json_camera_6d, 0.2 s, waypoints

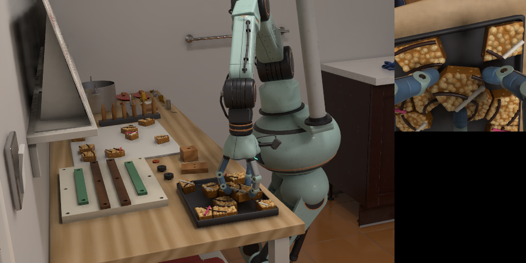R 118 147 1311, 5 96 27, -46 26 -85, 56, tips 0 -36 146, 32 18 147, -31 18 147. Base. Camera 1418, -6 -96 -28
{"arm": {"position": [0.118, 0.147, 1.311], "rotation": [0.887, 0.083, -0.454, -0.459, 0.264, -0.848], "gripper": 0.056, "thumb": [0.000, -0.036, 0.146], "index": [0.032, 0.018, 0.147], "middle": [-0.031, 0.018, 0.147]}, "base": [0.000, 0.000, 0.000]}

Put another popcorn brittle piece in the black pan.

{"arm": {"position": [0.117, 0.150, 1.312], "rotation": [0.887, 0.083, -0.454, -0.459, 0.264, -0.848], "gripper": 0.041, "thumb": [0.000, -0.033, 0.146], "index": [0.031, 0.016, 0.146], "middle": [-0.029, 0.016, 0.145]}, "base": [0.000, 0.000, 0.000]}
